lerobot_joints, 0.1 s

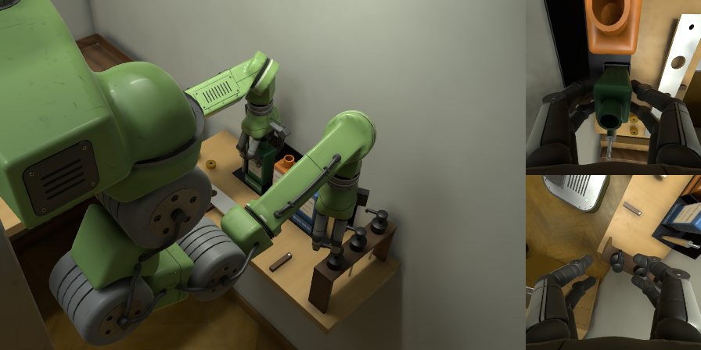R joints 4 -31 88 56 118 150 85, 451 -221 229, 0 0 -100, 87 50 0, 56, tips 18 -36 146, 18 36 146, -18 36 146, -18 -36 146. L joints -9 13 38 47 142 114 151, 597 119 113, 9 -1 -100, -100 0 -9, 40, tips 18 29 146, 18 -27 145, -18 -27 145, -18 29 145. Torso joints 830. Base. Camera -161 -617 1089, 51 49 -71, 73 -69 5
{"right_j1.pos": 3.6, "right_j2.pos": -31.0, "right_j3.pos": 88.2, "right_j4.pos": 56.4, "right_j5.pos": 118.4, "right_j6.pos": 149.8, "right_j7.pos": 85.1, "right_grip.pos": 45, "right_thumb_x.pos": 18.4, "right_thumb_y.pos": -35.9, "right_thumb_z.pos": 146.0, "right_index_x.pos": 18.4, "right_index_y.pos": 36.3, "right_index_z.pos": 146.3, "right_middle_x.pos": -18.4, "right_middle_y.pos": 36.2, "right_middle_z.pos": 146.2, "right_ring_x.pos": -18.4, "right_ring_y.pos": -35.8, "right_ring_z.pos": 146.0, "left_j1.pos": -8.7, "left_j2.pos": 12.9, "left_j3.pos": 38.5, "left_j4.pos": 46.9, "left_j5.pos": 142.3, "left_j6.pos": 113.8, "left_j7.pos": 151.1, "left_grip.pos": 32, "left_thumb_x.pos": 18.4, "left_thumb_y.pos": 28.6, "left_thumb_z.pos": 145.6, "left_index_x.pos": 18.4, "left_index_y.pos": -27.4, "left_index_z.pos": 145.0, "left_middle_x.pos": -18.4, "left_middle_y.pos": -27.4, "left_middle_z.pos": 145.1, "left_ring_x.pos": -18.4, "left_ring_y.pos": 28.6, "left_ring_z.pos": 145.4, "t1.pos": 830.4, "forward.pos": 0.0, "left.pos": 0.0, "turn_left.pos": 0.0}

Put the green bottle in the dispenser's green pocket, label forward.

{"right_j1.pos": 3.6, "right_j2.pos": -30.9, "right_j3.pos": 88.2, "right_j4.pos": 56.4, "right_j5.pos": 118.4, "right_j6.pos": 149.8, "right_j7.pos": 85.1, "right_grip.pos": 45, "right_thumb_x.pos": 18.4, "right_thumb_y.pos": -35.7, "right_thumb_z.pos": 145.9, "right_index_x.pos": 18.4, "right_index_y.pos": 36.6, "right_index_z.pos": 146.3, "right_middle_x.pos": -18.4, "right_middle_y.pos": 36.3, "right_middle_z.pos": 146.2, "right_ring_x.pos": -18.4, "right_ring_y.pos": -36.1, "right_ring_z.pos": 146.0, "left_j1.pos": -8.7, "left_j2.pos": 13.1, "left_j3.pos": 38.3, "left_j4.pos": 46.6, "left_j5.pos": 142.3, "left_j6.pos": 113.8, "left_j7.pos": 151.0, "left_grip.pos": 32, "left_thumb_x.pos": 18.4, "left_thumb_y.pos": 29.8, "left_thumb_z.pos": 145.7, "left_index_x.pos": 18.4, "left_index_y.pos": -28.6, "left_index_z.pos": 145.1, "left_middle_x.pos": -18.4, "left_middle_y.pos": -28.6, "left_middle_z.pos": 145.2, "left_ring_x.pos": -18.4, "left_ring_y.pos": 29.8, "left_ring_z.pos": 145.5, "t1.pos": 830.2, "forward.pos": 0.0, "left.pos": 0.0, "turn_left.pos": 0.0}
